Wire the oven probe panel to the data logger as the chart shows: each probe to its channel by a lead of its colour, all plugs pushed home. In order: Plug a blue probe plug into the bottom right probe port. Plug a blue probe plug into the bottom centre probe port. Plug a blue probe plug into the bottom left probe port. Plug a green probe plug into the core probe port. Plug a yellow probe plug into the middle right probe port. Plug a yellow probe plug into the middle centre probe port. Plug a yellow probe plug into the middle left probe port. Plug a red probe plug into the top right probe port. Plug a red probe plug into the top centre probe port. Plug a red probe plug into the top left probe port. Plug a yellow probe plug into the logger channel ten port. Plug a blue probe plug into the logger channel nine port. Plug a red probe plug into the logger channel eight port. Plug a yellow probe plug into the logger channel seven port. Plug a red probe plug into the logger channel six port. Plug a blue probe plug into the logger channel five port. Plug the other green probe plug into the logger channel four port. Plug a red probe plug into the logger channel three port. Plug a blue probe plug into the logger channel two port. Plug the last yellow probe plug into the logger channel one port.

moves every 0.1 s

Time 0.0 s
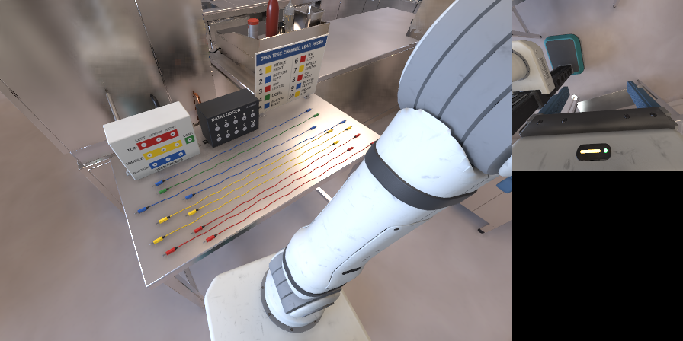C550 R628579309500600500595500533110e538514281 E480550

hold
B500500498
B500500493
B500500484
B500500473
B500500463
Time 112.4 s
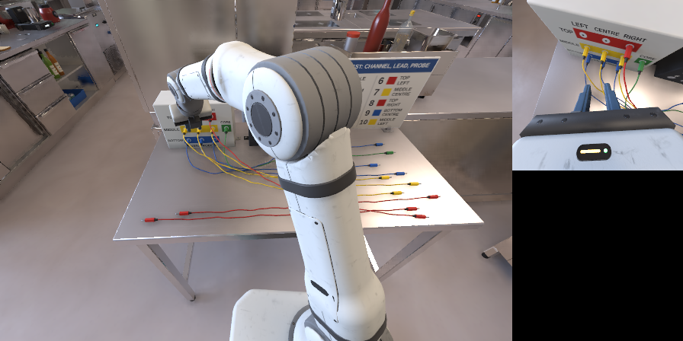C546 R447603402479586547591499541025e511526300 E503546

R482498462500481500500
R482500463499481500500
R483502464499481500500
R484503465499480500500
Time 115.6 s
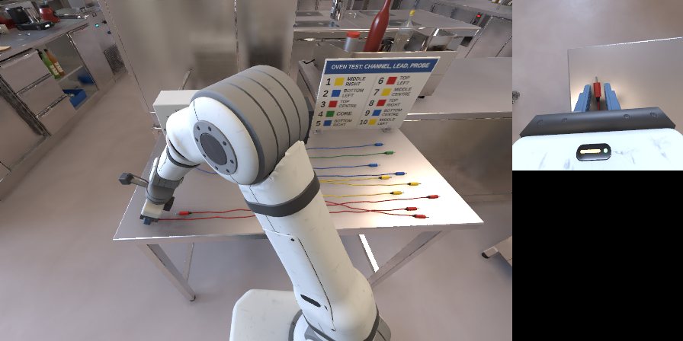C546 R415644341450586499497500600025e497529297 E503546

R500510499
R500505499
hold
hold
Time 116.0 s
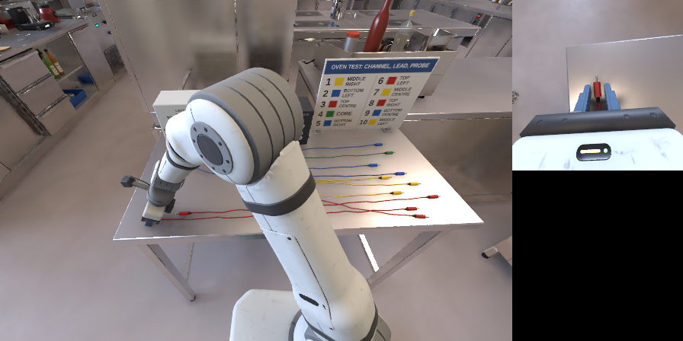C546 R415646341449586499497500600024e496530297 E503546

R500502500500500500476
hold
hold
hold
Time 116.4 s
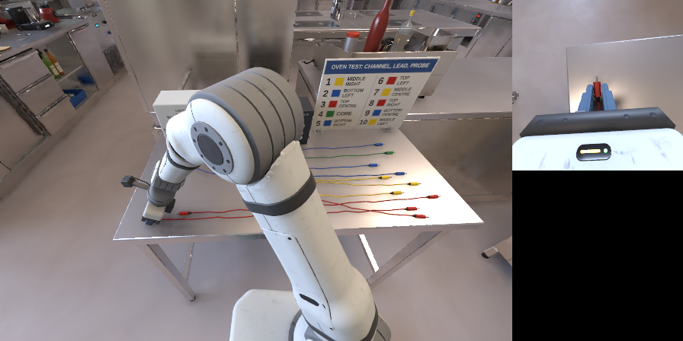C546 R415646341449586499497500600014e496530297 E503546

hold
hold
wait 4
R502489502500502500500
R505478506500506500500
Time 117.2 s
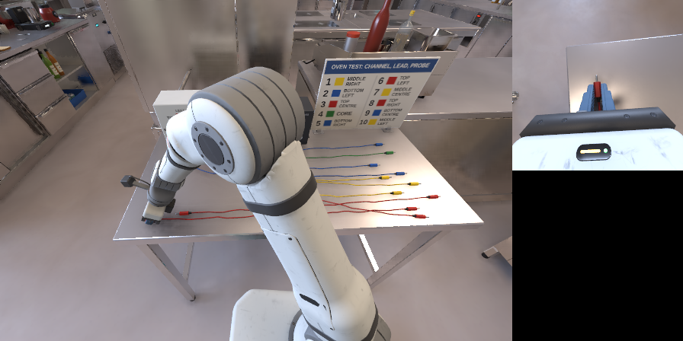C546 R416645341449586499498500600013e497529297 E503546

R508474513500511500500
R510478520500515500500
R510482528500518500500
R511483531500519500500
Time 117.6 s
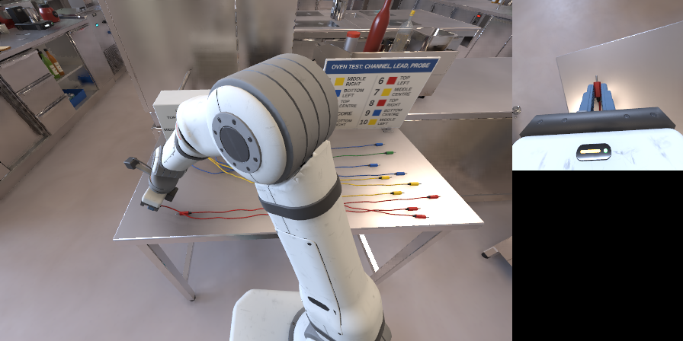C546 R420635349450586510519500598013e503526294 E503546

R511483532500519500500
R511483533500519500500
R512483532500520500500
R512484532500520500500
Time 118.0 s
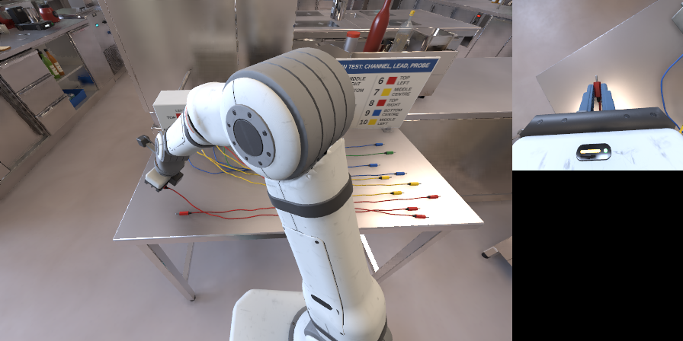C546 R425628363455586523546501589013e506525294 E503546

R512484532500520500500
R512485532500520500500
R513485532501520500500
R513485532501520500500
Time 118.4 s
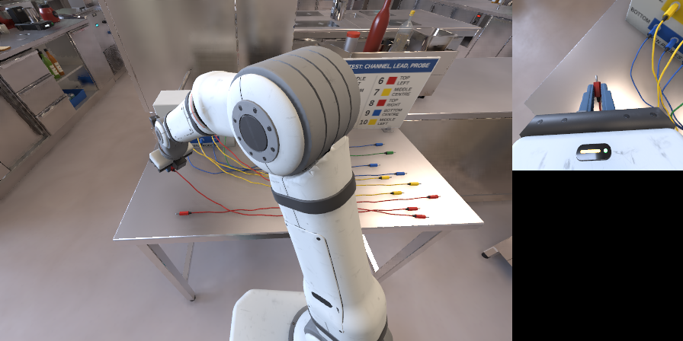C546 R431621377463586535570500571013e507525295 E503546

R512485532500520500500
R512485531500519500500
R513485531500519500500
R513485531500520500500
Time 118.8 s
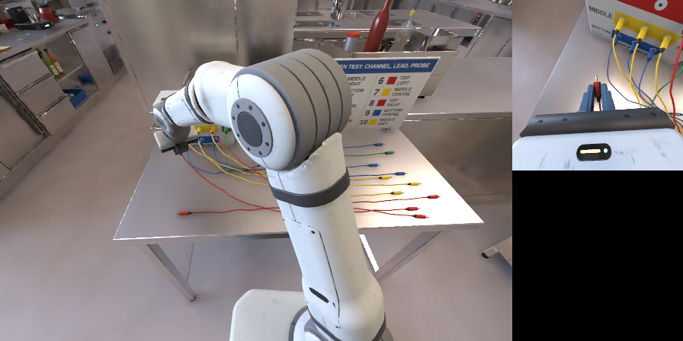C546 R436614390475586544587500549013e506526299 E503546

R513486531500520500500
R513487531501520500500
R512488529501519500500
R509490527500518500500
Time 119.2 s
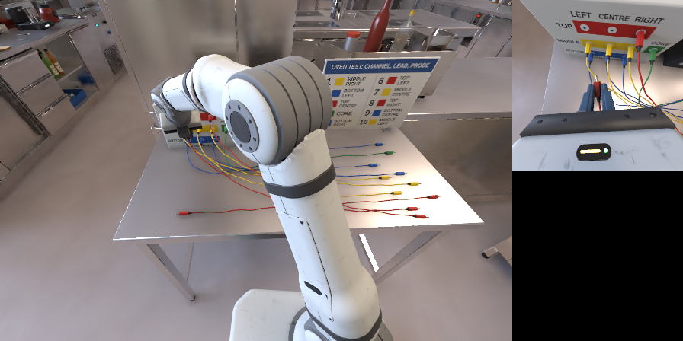C546 R442609403489586550598500521013e504530304 E503546

R507495527500514500500
R505499529500509500500
R502502529501506500500
R500504527501504500500
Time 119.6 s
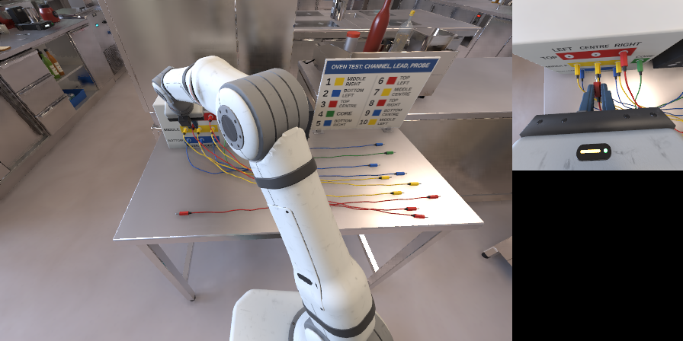C546 R444608415497586551600500505013e500536312 E503546

R499504521
R499502515500501500500
R500500508
hold
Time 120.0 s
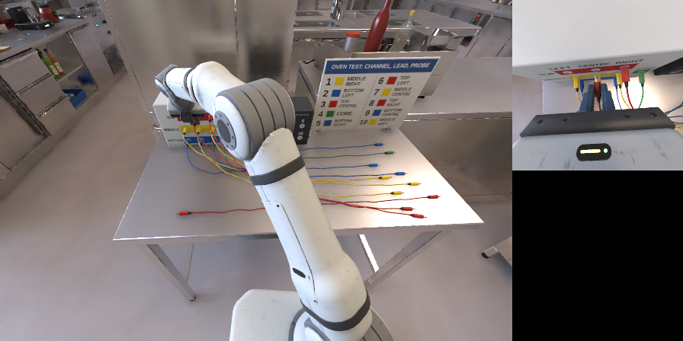C546 R444609422498586551600500503013e498541317 E503546

hold
hold
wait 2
R499499503
R498499507
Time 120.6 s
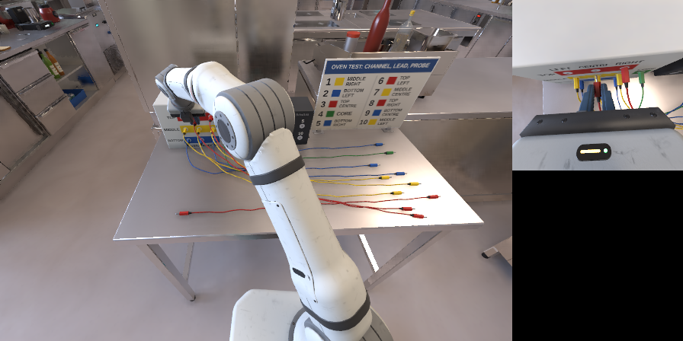C546 R444609423498586551600500503013e498541318 E503546

R499500509
R499499509
R499499509
R499500512
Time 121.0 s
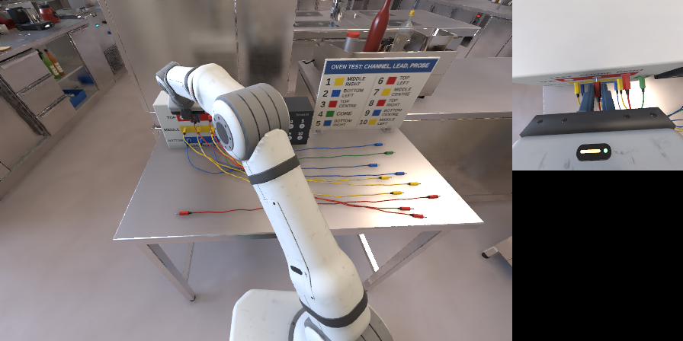C546 R444609426499586551600500502013e497544321 E503546

R499500512
R499500513
R499500512
hold
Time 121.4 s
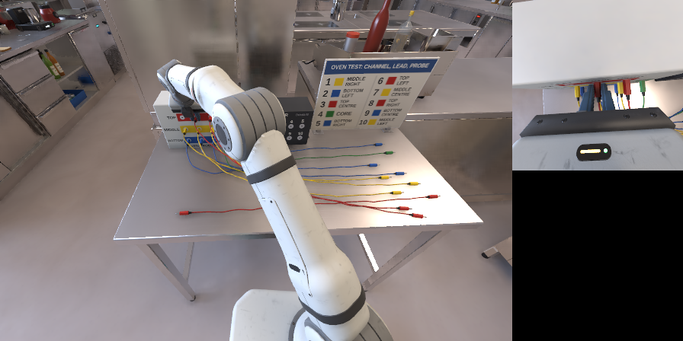C546 R444609429499587549600500503013e496546324 E503546

hold
R499500504
R499500500
R500500499
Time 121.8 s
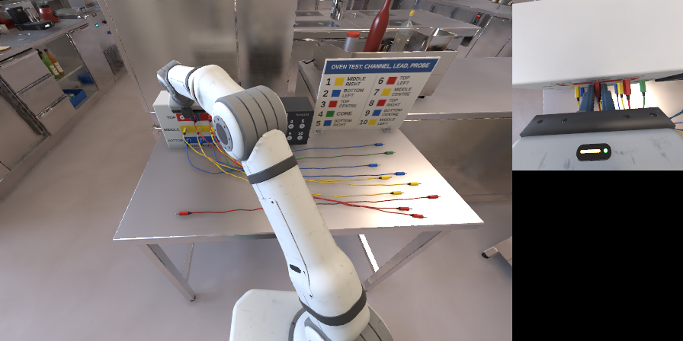C546 R444609428498586551600500503013e497545322 E503546

hold
hold
R499500500500500500512
R499500501
hold
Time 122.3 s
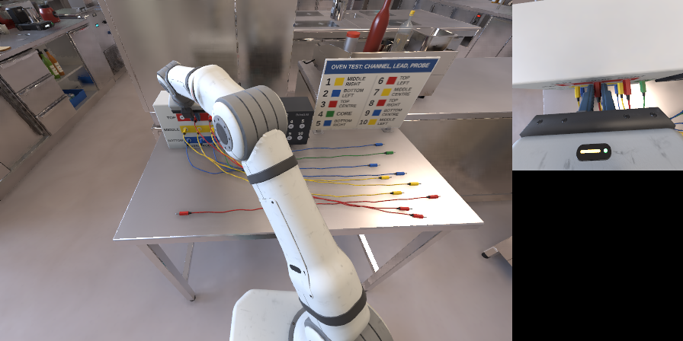C546 R444609428498586551600500503018e497545322 E503546

hold
hold
hold
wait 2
R501492490
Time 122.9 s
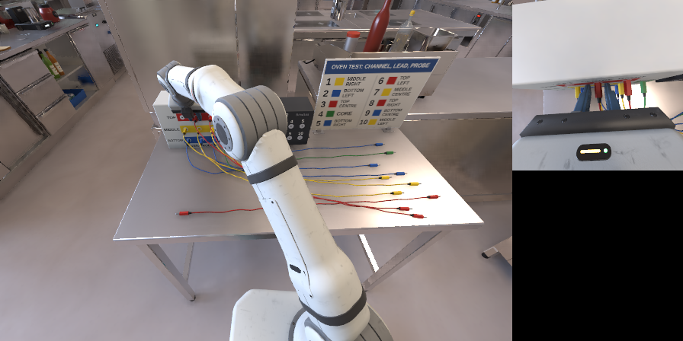C546 R444609428498586551600500503025e497545322 E503546

R502485479500499500500
R501485471500493500500
R500491469500487500500
R500496467500483500500
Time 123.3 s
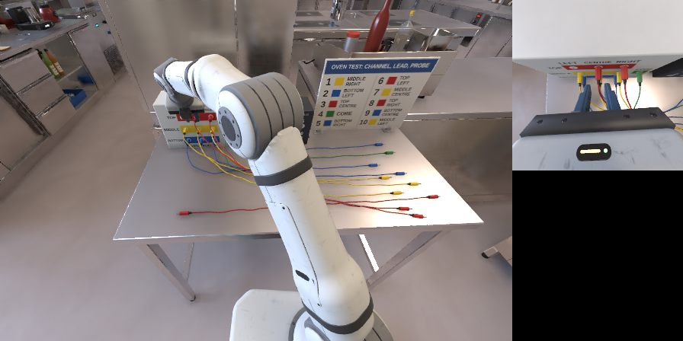C546 R444604418493586551599500513025e501536313 E503546

R501496465500481500500
R501496465500481500500
R501497465499481500500
R500498465499480500500
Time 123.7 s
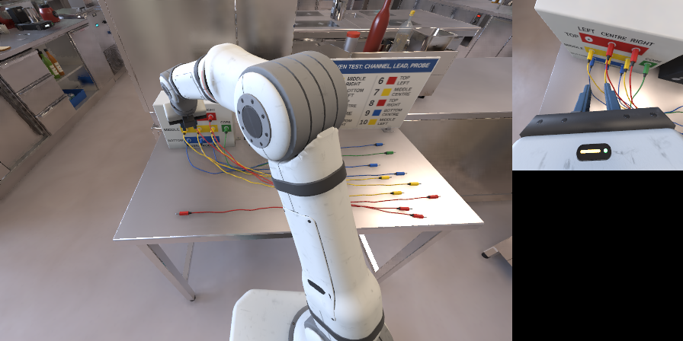C546 R444602403479586547592500540025e509527302 E503546

R500498465500480500500
R501500466500481500500
R501502467499481499500
R501503468499481499500
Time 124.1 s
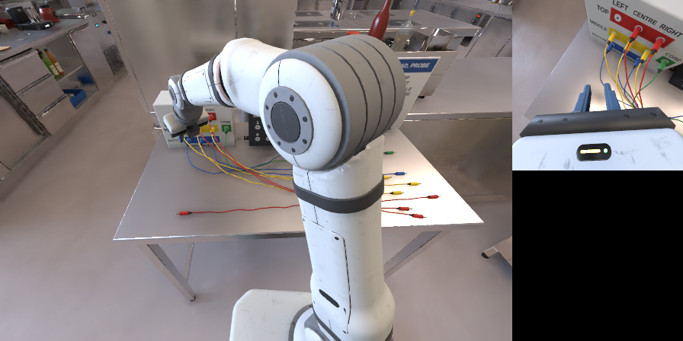C546 R444602388467586539576500565025e515522293 E503546

R500505469499480500500
R500508469500480500500
R501511469500481500500
R501514469500481500500
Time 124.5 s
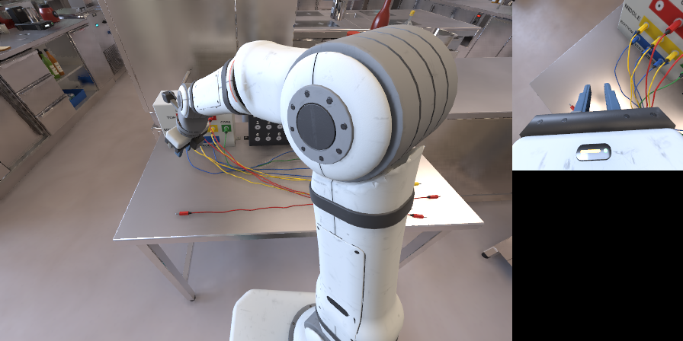C546 R444606374457586528555500584025e519519288 E503546

R501517470499480500500
R501521472499480500500
R501524473500480500500
R502525474500480500500
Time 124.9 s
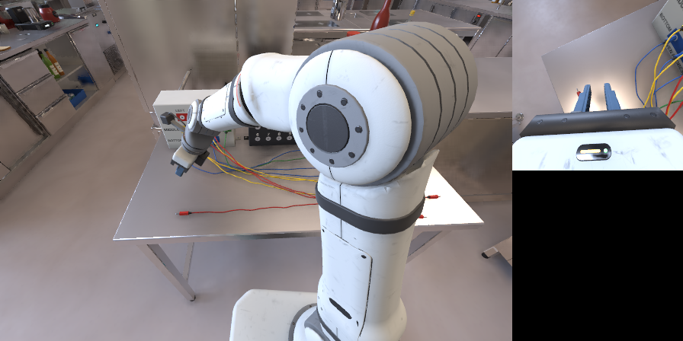C546 R444614362451586514528500596025e520519287 E503546

R502526475500480499500
R501526476500481499500
R500525477500481500500
R500523481500483500500
